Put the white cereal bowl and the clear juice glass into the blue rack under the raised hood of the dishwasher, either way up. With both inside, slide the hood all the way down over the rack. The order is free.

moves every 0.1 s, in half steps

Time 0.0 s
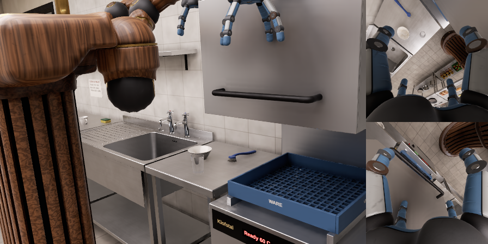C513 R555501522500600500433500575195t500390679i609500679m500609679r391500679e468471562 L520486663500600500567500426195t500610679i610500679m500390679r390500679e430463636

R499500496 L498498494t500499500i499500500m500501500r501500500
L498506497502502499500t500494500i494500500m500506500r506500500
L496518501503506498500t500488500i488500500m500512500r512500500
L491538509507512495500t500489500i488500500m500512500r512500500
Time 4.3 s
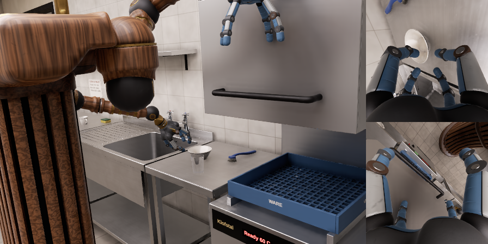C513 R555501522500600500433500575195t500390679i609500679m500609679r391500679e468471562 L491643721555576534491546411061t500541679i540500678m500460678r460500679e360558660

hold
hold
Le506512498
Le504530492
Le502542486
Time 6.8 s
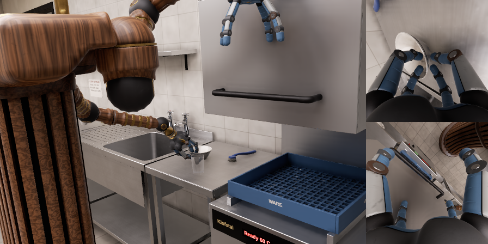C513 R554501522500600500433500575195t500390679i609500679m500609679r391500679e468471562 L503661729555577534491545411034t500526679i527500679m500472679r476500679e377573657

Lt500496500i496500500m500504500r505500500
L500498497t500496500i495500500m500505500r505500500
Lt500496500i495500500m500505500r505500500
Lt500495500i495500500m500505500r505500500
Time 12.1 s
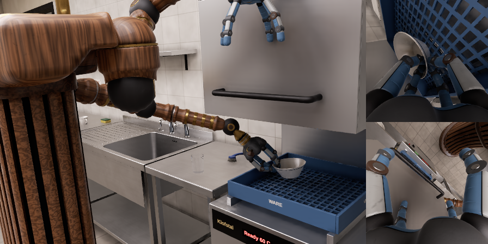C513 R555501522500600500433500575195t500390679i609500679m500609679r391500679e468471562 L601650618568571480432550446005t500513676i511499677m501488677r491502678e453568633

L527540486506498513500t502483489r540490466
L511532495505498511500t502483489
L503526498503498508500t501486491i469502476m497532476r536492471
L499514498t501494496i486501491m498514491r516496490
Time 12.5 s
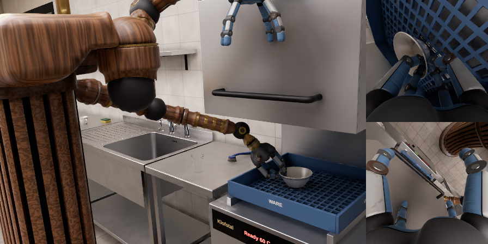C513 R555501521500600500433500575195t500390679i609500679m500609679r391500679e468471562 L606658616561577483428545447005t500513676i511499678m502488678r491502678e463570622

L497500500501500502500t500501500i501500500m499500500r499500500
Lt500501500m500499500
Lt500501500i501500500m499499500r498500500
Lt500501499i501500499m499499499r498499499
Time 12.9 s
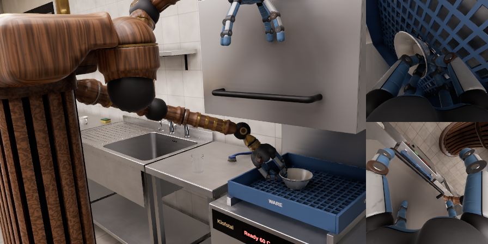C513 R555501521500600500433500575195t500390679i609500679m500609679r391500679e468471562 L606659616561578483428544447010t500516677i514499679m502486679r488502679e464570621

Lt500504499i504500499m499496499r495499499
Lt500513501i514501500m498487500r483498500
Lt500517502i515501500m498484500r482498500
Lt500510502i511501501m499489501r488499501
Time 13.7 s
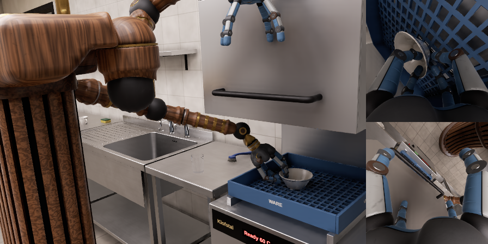C513 R555501521500600500433500575195t500390679i609500679m500609679r391500679e468471562 L605659616561578483428545447038t500529679i529500679m500471679r471500679e464569622

hold
L488488501499500496500t500504500i504500500m500496500r496500500
L478476503498500494500
L462458512496500488500e446492558
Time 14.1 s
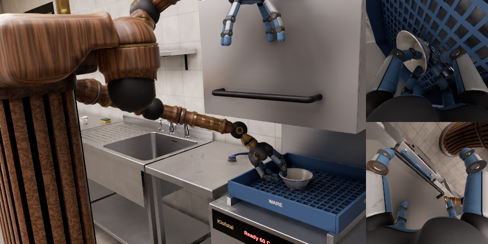C513 R555501521500600500433500575195t500390679i609500679m500609679r391500679e468471562 L603656617563575482430547446044t500532679i532500679m500468679r468500679e460569626

L444442518496500483500t500502500i502500500m500497500r498500500
L425436529494500482500t500507500i507500500m500493500r493500500
L416434533494500482500t500512500i512500500m500488500r488500500
L409442535494498485500t500516500i516500500m500484500r483500500e386506564
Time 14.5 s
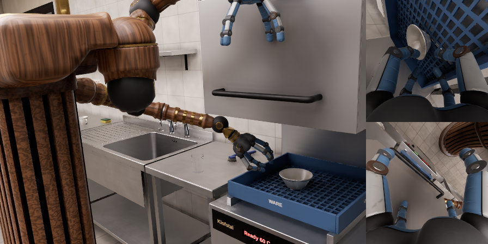C513 R554501522500600500433500575195t500390679i609500679m500609679r391500679e468471562 L587642624573566481437554444063t500542679i541500679m500459679r459500679e439567645

L403452529494496487500t500517500i518500500m500482500r482500500e389504554
L397464521495492493500t500517500i519500500m500482500r482500500e388510543
L392476513497488500500t500517500i519500500m500482500r482500500e389522530
L389488503496484505500t500517500i518500500m500482500r482500500e391532516
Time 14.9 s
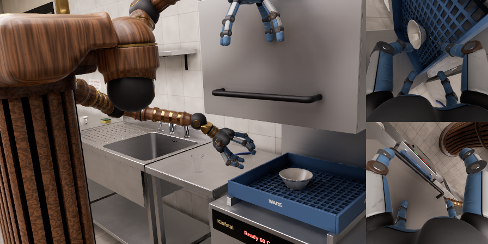C513 R554501522500600500433500575195t500390679i609500679m500609679r391500679e468471562 L565635629577562486444555438107t500564679i563500679m500437679r437500679e412570655

L388494498497482507500t500513500i514500500m500485500r485500500
L390496500499480508500
L389498503498478511500e407532493
L392498510498478511500e411522492
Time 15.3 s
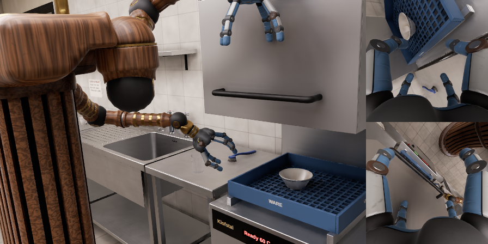C513 R554501522500600500433500575195t500390679i609500679m500609679r391500679e468471562 L540634630574567497452551429129t500574679i574500679m500426679r426500679e389579654

L396496523498476511500e415516491
L400496539499474513500e421506492
L406496554499474513500e429496494
L417496566499474513500e440490496
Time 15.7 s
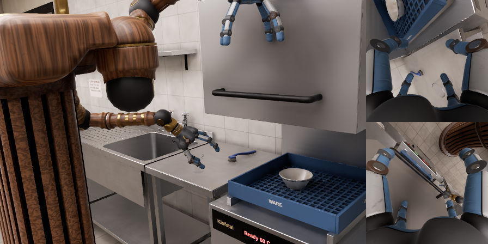C513 R554501522500600500433500575195t500390679i609500679m500609679r391500679e468471562 L519633641569572510462547420129t500574679i574500679m500425679r425500679e370581652

L427496577499474513500e451484500
L438496588499474513500e465478505
L447496594499474513500e476476507
L458496589500476510500e486478508
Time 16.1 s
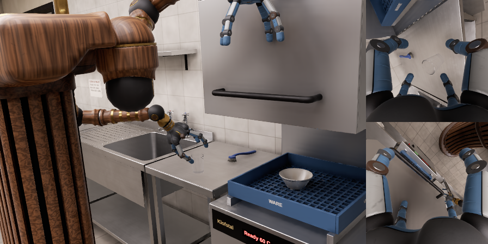C513 R554501522500600500433500575195t500390679i609500679m500609679r391500679e468471562 L505633661559578521475543413129t500574679i574500679m500425679r425500679e360577652

L468494579500480507500e491480509
L478496555500486507500
L486496532501492504500
L495496513501496502500
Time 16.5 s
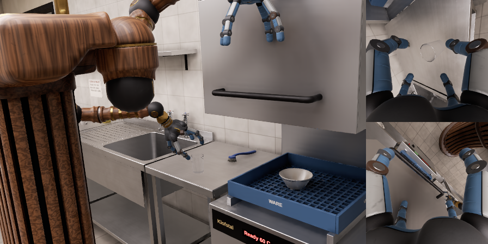C513 R555501522500600500433500575195t500390679i609500679m500609679r391500679e468471562 L501633672555580526481542411129t500574679i574500679m500425679r425500679e358574653

hold
L499498496
hold
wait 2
L502498496
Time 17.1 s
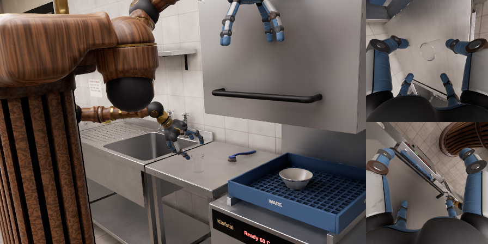C513 R554501522500600500433500575195t500390679i609500679m500609679r391500679e468471562 L501633673554580527481542411129t500574679i574500679m500425679r425500679e358574653

hold
L502498496
hold
hold
hold
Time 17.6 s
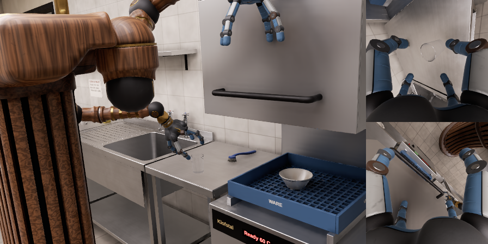C513 R555501522500600500433500575195t500390679i609500679m500609679r391500679e468471562 L501633672554580527481542411129t500574679i574500679m500425679r425500679e359574653

L504510499
L508524501
L516544506e524520495
L524560510t500497500i497500500m500503500r503500500e531524495
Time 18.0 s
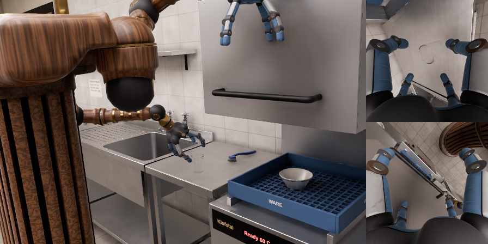C513 R554501522500600500433500575195t500390679i609500679m500609679r391500679e468471562 L503638674554580527481542411129t500574679i574500679m500425679r425500679e361577652

L527570510501498502500t500492500i492500500m500508500r508500500e536530492
L526570509t500488500i488500500m500512500r512500500e536532489
L523560508t500488500i488500500m500512500r512500500e532528490
L517548507t500488500i488500500m500512500r512500500e526522491
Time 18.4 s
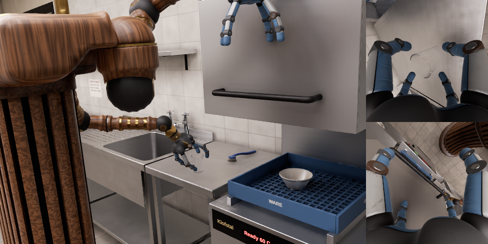C513 R555501522500600500433500575195t500390679i609500679m500609679r391500679e468471562 L509653676553580527481542411107t500562679i563500679m500436679r436500679e368583650

L511536505t500488500i488500500m500512500r512500500e520516493
L508524501t500487500i488500500m500512500r512500500
L504512499t500487500i488500500m500512500r512500500
Lt500487500i488500500m500512500r512500500
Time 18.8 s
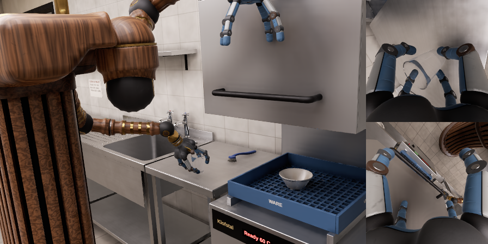C513 R554501522500600500433500575195t500390679i609500679m500609679r391500679e468471562 L511660678553580527482542411076t500546679i549500679m500450679r451500679e371586649

Lt500500499i488500500m500512500r512500500
Li488500500m500512500r501500500
L499498496t500505500m500499500
Lt500493499i495499497m500505497r506499497
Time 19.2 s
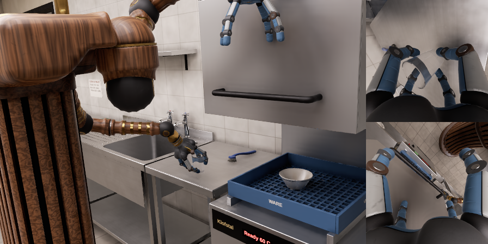C513 R554501522500600500433500575195t500390679i609500679m500609679r391500679e468471562 L511660678553580527482543411067t500546679i539501680m500459680r455501679e371586649

L500498497t500488498i492499495m500509495r513499496
L500486497t500487497i489499494m500514495r517500495
L502470496502502499500i488499495
L510448486500508497500i489499496e502474516
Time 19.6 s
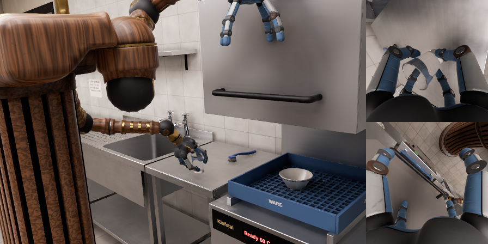C513 R555501522500600500433500575195t500390679i609500679m500609679r391500679e468471562 L511657677554580527481543412060t500540679i538501678m499460678r457500679e371585650

L519430474499514496500m501512496e505462524
L528426463501520494500e507458524
L533436460500522493500e512462521
L526452467499518496500
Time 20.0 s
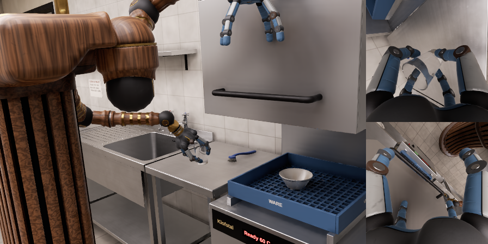C513 R554501522500600500433500575195t500390679i609500679m500609679r391500679e468471562 L517643671560577520472544415060t500540679i538501678m500460678r457499679e371577654

L517470478500512497500
L509486489500506497500
L501494494
hold
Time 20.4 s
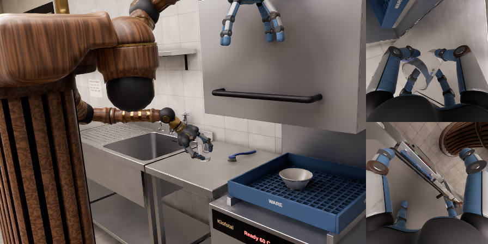C513 R555501522500600500433500575195t500390679i609500679m500609679r391500679e468471562 L520639668562577517468544416060t500540679i538501678m500460678r457499679e372575655

hold
Rt500503500i498500500m500498500r502500500 L509498489499504498500
Rt500508500i492500500m500492500r508500500 L520498476500510497500
Rt500512500i488500500m500488500r512500500 L536496457501518494500t500490496i490498497r516501494e526496506
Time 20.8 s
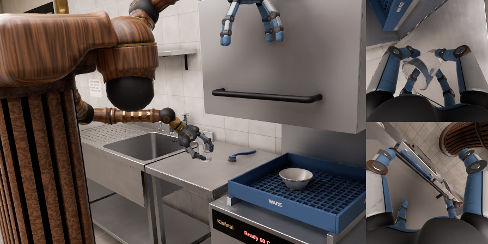C513 R554501522500600500433500575192t500394679i606500679m500606679r394500679e468471562 L521639666563576514465545418060t500540679i538501678m500460678r457499679e373575655

Rt500510500i489500500m500489500r511500500 L550496440500524493500e537492508
Rt500507500i489500500m500489500r511500500 L561496427499528491500e550490509
Rt500505500i489500500m500489500r511500500 L568494420499532488500e556490507
Rt500505500i489500500m500489500r511500500 L570494416499534488500e563488506
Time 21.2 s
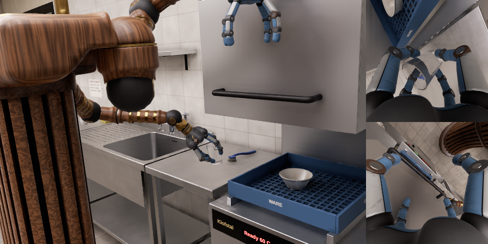C513 R555501522500600500433500575165t500406679i591500679m500591679r409500679e468471562 L535639651570572500452547426060t500540679i538501678m500460678r458499679e382573657

Rt500506500i489500500m500489500r511500500 L569492414500534490500e570486505
Rt500507500i489500500m500489500r511500500 L569490414500532490500e573484502
Rt500508500i489500500m500489500r511500500 L569490414499532488500e576484500
Rt500509500i489500500m500489500r511500500 L567490415500532490500
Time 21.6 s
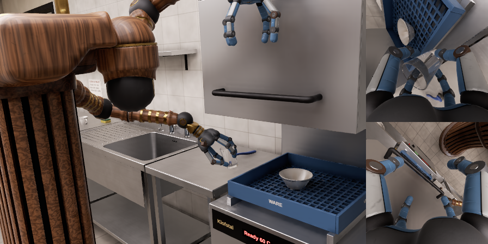C513 R555501522500600500433500575143t500415679i577500679m500577679r423500679e468471562 L550637632573566482439551440060t500540679i538501678m500460678r458499679e398570657

Rt500509500i489500500m500489500r511500500 L567490415500530490500
R499498496t500509500i488500500m500488500r512500500 L569494414500528493500e585504479
Rt500509500i488500500m500488500r512500500 L572502415501526494500e591506472
Rt500509500i488500500m500488500r512500500 L575518422503520500500e601508463
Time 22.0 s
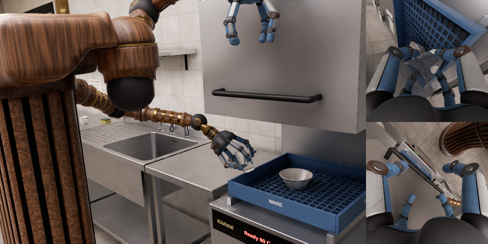C513 R555501522500600500433500575117t500427679i563500679m500563679r437500679e468471562 L566637614570562466430554454060t500540679i538501678m500460678r458499679e416570654

Rt500511500i487500500m500487500r513500500 L575536430505512507500e608508455
Rt500512500i487500500m500487500r513500500 L572544439508506511500
Rt500512500i487500500m500487500r513500500 L565550449510500515500
Rt500513500i494500500m500494500r506500500 L548546464510498515500
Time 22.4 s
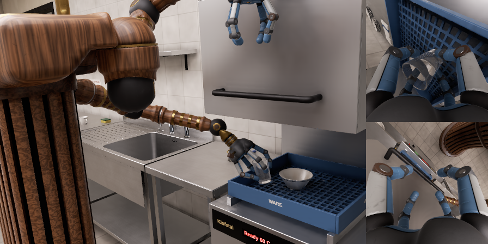C513 R555501522500600500433500575087t500441679i548500679m500548679r452500679e468471562 L582647600563569465423550461060t500540679i538501678m500460678r458499679e438570643

Rt500513499i494500499m500494499r506500499 L530538476509498513500
Rt500513499i496500499m500496499r504500499 L514530488509498513500
Rt500503499i493500498m500493498r507500498 L507524493509498513500e545486473
Rt500510496i480500493m500480493r520500493 L503520498508498511500e538484478
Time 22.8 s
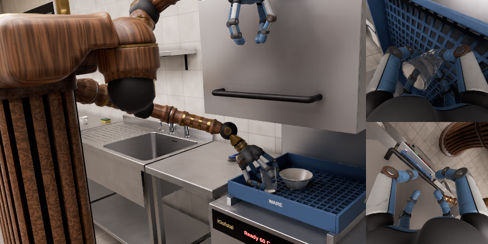C513 R555501521500600500433500575066t500456678i541500678m500541678r459500678e468471562 L586655597555577470418544464060t500540679i538501678m500460678r458499679e449568637

Rt500503501i500500501m500500501r500500501 L502514496506500508500t500492497i493498498m501508497r512502496
Rt500508498i493500497m500493497r507500497 L500506497503500505500t500497499i498499499m500503499r504501499
Rt500496502i509500503m500509503r491500503 Lt500501500i501500500m500499500r499500500
Rt500499501 Lt500501500i501500500m500499500r499500500
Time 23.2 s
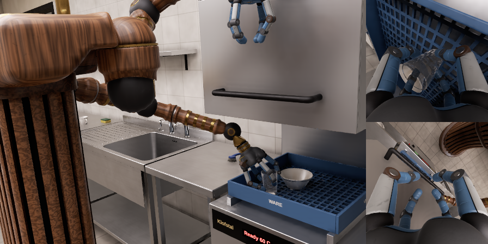C513 R555501521500600500433500575052t500461677i533500676m500533676r467500676e468471562 L587658597552580472416542465062t500541679i539501678m500459678r456499679e453567635

Rt500498502 L496496498t500502500i502500500m500499500r498500500
Lt500502500i502500500m500498500r498500500
Lt500505500i507500500m500494500r495500500
Lt500510500i512500500m500487500r490500500
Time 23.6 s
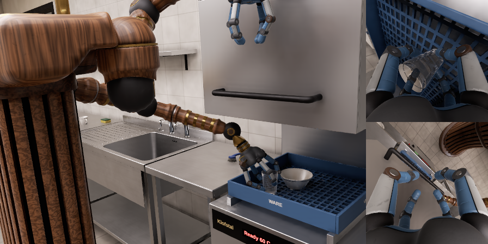C513 R555501521500600500433500575061t500459679i540500678m500540678r460500678e468471562 L587657597552580472416542465069t500544679i542501679m500456679r453499679e453567635

Lt500515500i517499500m500484500r486501499
R497498495 Lt500516500i517499500m500484500r485501499
L496498498r490500500
Lr495500500
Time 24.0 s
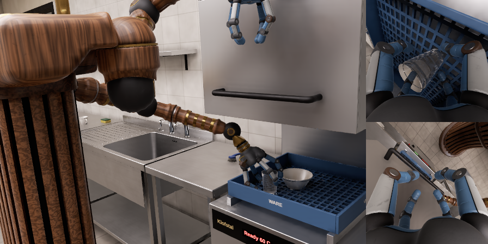C513 R555501521500600500433500575061t500459679i540500678m500540678r460500678e468471562 L587657597552580472416542465104t500562679i561500679m500438679r438500679e452567635

L497498500
hold
Li501500500
R495504496502500499500 L496494498499500498500t500505500i506500500m500494500r495500500
R491514494506502498500 L493484500497500495500t500506500i507500500r494500500
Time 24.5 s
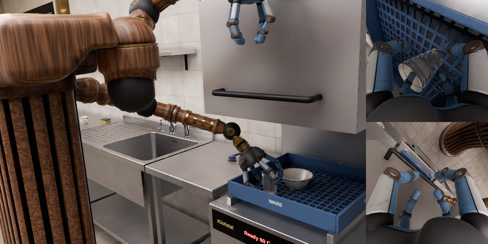C513 R554501521500600500433500575061t500459679i540500678m500540678r460500678e467471562 L587657597553580471417542465110t500565679i564500679m500435679r435500679e452567635

R485532489512506496500 L485468506495500489500
R478552479518508494500e495518511 L474448511492500481500
R476564470524510493500e505524514 L459436522488500479500i501500500
R481570467529512492500 L442436536488500479500
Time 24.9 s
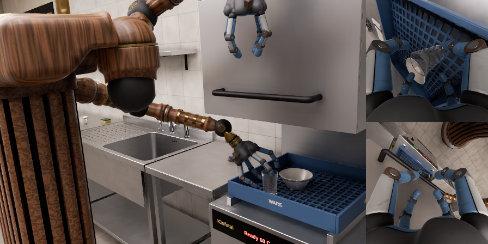C513 R551512518504599514438492578061t500459679i540500678m500540678r460500678e466473564 L582647600561572467422549462119t500569679i570500679m500431679r431500679e440568644

R492568464530514491500 L430442547490500483500e397514549
R503562463530514491500e542504500 L424446552492500486500e398510543
R516556464530514491500e558498496 L422454556493498490500e399508535
R529550465530514491500e563478482 L424462559495494493500e405504528
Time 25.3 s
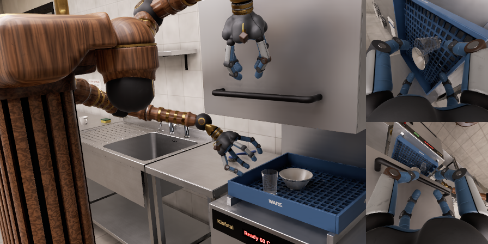C513 R552526512513592536445477580061t500459679i540500678m500540678r460500678e474472563 L566635612569563465428555457119t500569679i570500679m500431679r431500679e416569654

R536542465530514491500e568464471 L424470562496490498500e409494528
R542534465530514491500e581470465 L423478564498484501500
R549528465530514491500e602496471 L423482567501482504500
R556526465530514491500e609502467 L424484569502480506500
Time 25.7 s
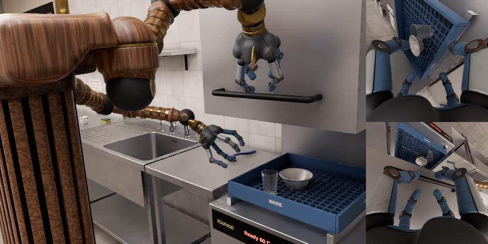C513 R561533506523580555451461578061t500459679i540500678m500540678r460500678e492466555 L549630627573562472434555449119t500569679i570500679m500431679r431500679e396565660

R561526469530514491500e600490454 L428488571502478506500
R560524470533514491500e605504458 L428486571501478504500
R555526478529514492500e596528469 L429486565501480504500
R554532493524512493500e569528480 L437488560502482506500
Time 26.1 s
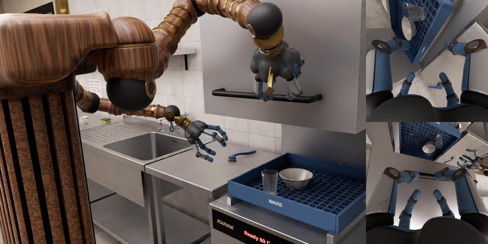C513 R575539501534564569456447572061t500459679i540500678m500540678r460500678e515466546 L533627643575565485441554439119t500569679i570500679m500431679r431500679e378562661

R546536514515508494500e536520492 L452492546501486504500
R535538529509504496500e511522509 L468494530500490503500e475502496
R529536541 L482496516500494503500
R526536543 L492498506
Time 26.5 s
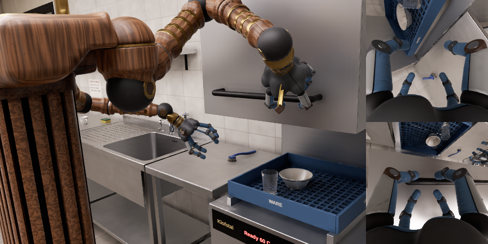C513 R584547507538557573456442569061t500459679i540500678m500540678r460500678e520471545 L525626651574567491445552435119t500569679i570500679m500431679r431500679e370562660

R521530539500502500500
R514522527
R508514514t500506500i496500501m500496501r504500501
R503506505t500512500i490500501m500490501r510500501
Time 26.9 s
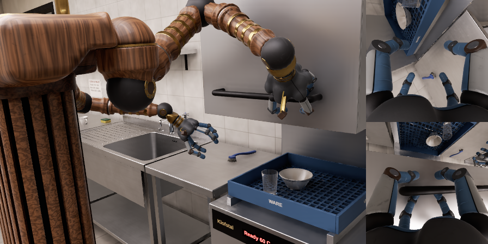C513 R587552514539557572457442569059t500461679i540500679m500540679r460500679e518474549 L525626651574567491445552435119t500569679i570500679m500431679r431500679e370562660

Rt500512500i488500500m500488500r512500500
R500500497t500503499i495500498m500495498r505500498
Rt500512495i483500492m500483492r517500492
Rt500503500i496500500m500496500r504500500
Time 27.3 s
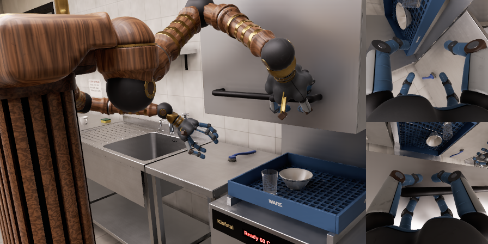C513 R588552514539557572457442569035t500473677i527500677m500527677r473500677e517474549 L525626651574567491445552435119t500569679i570500679m500431679r431500679e370562660

Rt500508497i489500496m500489496r511500496
Rt500515492i479500488m500478488r521500488
Rt500521487i471500481m500470481r529500481
R500500493t500512493i483500490m502480488r517500490 L501496494
